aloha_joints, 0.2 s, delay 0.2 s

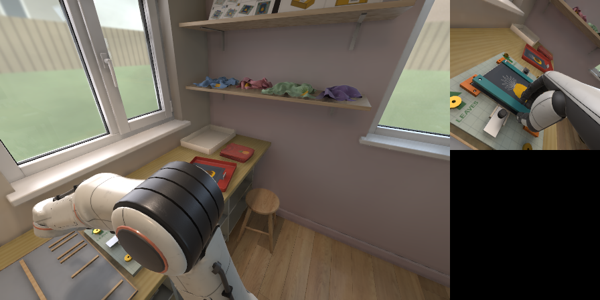R joints -24 11 110 -67 82 91, 565 61 859, 2 -6 -100, 33 -94 6, 19, tips 21 47 176, 33 88 178, 9 87 178, -14 60 80, -31 60 72. Torso joints 359. Base. Camera 8 95 1452, 64 -59 -49, -68 -73 0
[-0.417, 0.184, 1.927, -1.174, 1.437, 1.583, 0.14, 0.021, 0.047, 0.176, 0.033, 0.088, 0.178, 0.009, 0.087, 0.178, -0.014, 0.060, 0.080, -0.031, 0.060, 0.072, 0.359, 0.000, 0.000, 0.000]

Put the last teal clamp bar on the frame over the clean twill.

[-0.460, 0.214, 1.941, -1.264, 1.478, 1.653, 0.03, 0.024, 0.077, 0.166, 0.032, 0.073, 0.173, 0.008, 0.073, 0.172, -0.015, 0.061, 0.079, -0.030, 0.060, 0.072, 0.359, 0.000, 0.000, 0.000]
